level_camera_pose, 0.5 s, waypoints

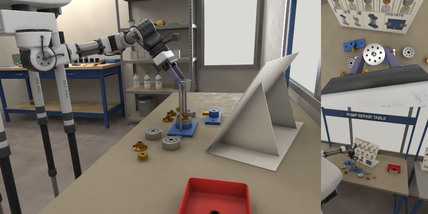R 69 141 840, 55 82 -16, -28 0 -96, 57. Base. Camera 322, -1 26 96, 100 5 0
R517535460555582484472500404057 B500500500

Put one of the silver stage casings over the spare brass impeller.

R517551460555582484472500404048
